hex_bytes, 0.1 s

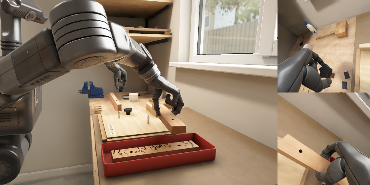R 101 193 648, 0 100 -1, 99 0 13, 39, tips 15 18 124, 24 71 125, 6 72 125, -10 43 56, -22 42 51. L -100 160 1024, 0 100 0, -56 0 -83, 22, tips 16 -21 124, 15 -71 125, 7 -45 63, -10 -43 56, -22 -41 51. Base. Camera 332, 0 18 98, 100 0 0

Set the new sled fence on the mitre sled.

9177B47F7801815678BEA800800800800800800800800800800800800800800800800800800800800800ECD800800800800800800800800800800800800800800800800800800
